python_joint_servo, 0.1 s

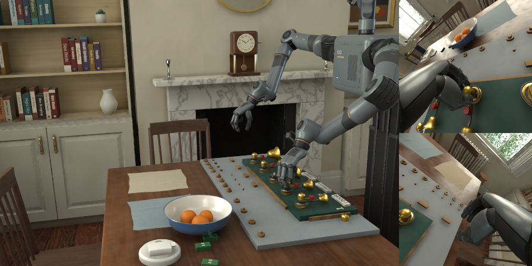R joints 77 91 -124 119 8 -26 101, 505 -322 182, -1 0 -100, 100 4 -1, 31, tips 17 23 123, 26 71 125, 6 71 124, -13 40 67. L joints 45 61 -95 116 11 -76 127, 464 206 85, 0 0 -100, -84 -54 0, 18, tips 17 -29 123, 25 -66 124, 6 -63 124, -13 -40 64. Torso joints 763. Base. Camera 1012 1601 654, -14 -96 -24, -99 15 -3
right.servo_j([1.346, 1.590, -2.162, 2.074, 0.141, -0.462, 1.770])
right.gripper.move(0.031)
right.move_thumb(0.017, 0.023, 0.123)
right.move_index(0.026, 0.071, 0.125)
right.move_middle(0.006, 0.071, 0.124)
right.move_ring(-0.013, 0.040, 0.067)
left.servo_j([0.781, 1.060, -1.662, 2.026, 0.200, -1.334, 2.211])
left.gripper.move(0.018)
left.move_thumb(0.017, -0.029, 0.123)
left.move_index(0.025, -0.066, 0.124)
left.move_middle(0.006, -0.063, 0.124)
left.move_ring(-0.013, -0.040, 0.064)
torso.move(0.763)
base.move(0.000, 0.000, 0.000)

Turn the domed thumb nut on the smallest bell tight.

right.servo_j([1.340, 1.587, -2.159, 2.067, 0.135, -0.458, 1.776])
right.move_index(0.026, 0.071, 0.124)
left.servo_j([0.827, 1.197, -1.765, 2.029, 0.001, -0.944, 1.948])
left.gripper.move(0.003)
left.move_thumb(0.019, -0.048, 0.117)
left.move_index(0.024, -0.055, 0.121)
left.move_middle(0.006, -0.055, 0.120)
left.move_ring(-0.013, -0.040, 0.061)
torso.move(0.764)
